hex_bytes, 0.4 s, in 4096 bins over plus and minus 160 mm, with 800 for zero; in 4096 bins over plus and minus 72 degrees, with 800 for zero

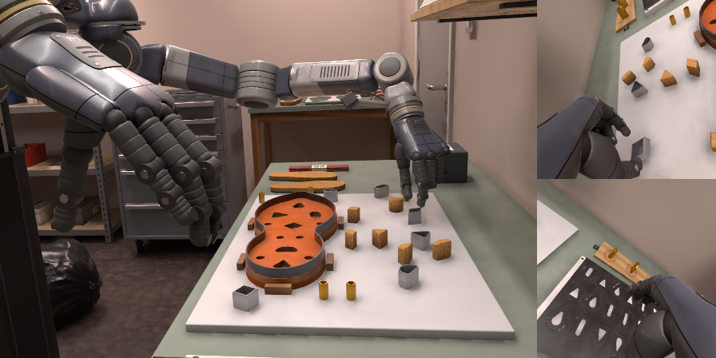R -106 116 366, 0 100 0, 98 0 -20, 96, tips 15 -12 123, 21 106 124, 4 106 125, -13 107 122, -28 104 102. L 245 270 887, 0 100 0, -22 0 98, 19, tips 15 -23 124, 15 -70 125, 6 -44 74, -10 -40 66, -22 -39 60. Base. Camera 331, -1 24 97, 100 6 0

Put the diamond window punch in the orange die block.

8008008008008008000008008008008008008008008008008008008008008008007F48018E87FF801807CE08047E97FE8038217FE800800800800800800800800800800800800
